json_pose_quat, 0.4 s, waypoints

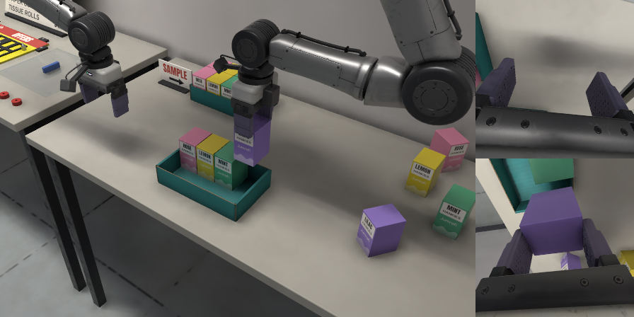R 46 -118 198, 0 0 -100, 100 3 0, 65. L -53 239 162, 0 0 -100, -2 100 0, 94. Base. Camera -612 -553 715, 64 46 -62, 59 -81 1
{"right": {"position": [0.046, -0.118, 0.198], "rotation": [0.000, -0.695, -0.719, -0.001], "gripper": 0.065}, "left": {"position": [-0.053, 0.239, 0.162], "rotation": [0.000, 0.008, -1.000, -0.002], "gripper": 0.094}, "base": [0.000, 0.000, 0.000]}

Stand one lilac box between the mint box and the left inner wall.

{"right": {"position": [0.048, -0.115, 0.155], "gripper": 0.063}, "left": {"position": [-0.053, 0.238, 0.162]}}
